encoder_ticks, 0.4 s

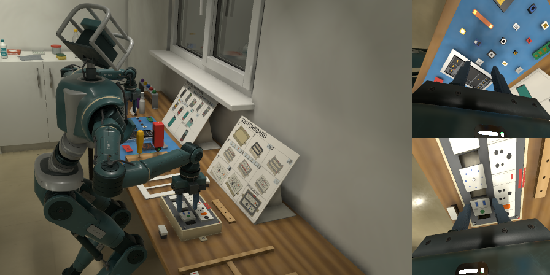R joints 116 108 -120 127 -99 91 -68, 270 -436 76, 0 0 -100, 100 0 0, 48. L joints 114 102 -111 120 -93 95 -47, 299 457 117, 0 0 -100, 91 41 0, 48. Torso joints 272. Base. Camera -203 -1465 814, 42 82 -38, 90 -42 9
3373,3275,678,3498,920,3080,1271,48,3350,3210,783,3417,993,3127,1517,48,272,0,0,2048

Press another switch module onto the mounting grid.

3365,3097,679,3482,1002,3052,1215,48,3349,3210,783,3417,993,3127,1517,48,272,0,0,2048
